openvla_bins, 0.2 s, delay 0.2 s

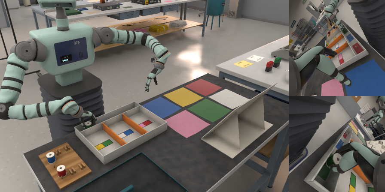R -309 162 1344, 1 87 50, 76 -32 56, 29, tips 12 19 104, 18 60 105, 4 60 105. L 44 -57 1467, 0 87 49, 60 -40 70, 81, tips 13 10 103, 18 -89 104, 3 -89 105. Base. Camera 856, 0 -87 -50

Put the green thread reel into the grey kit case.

128 131 129 128 128 128 44 129 128 128 128 128 128 128 128 128 128 128 128 128 128 128 255 128 128 128 128 128 128 128 128 128 128 128 128
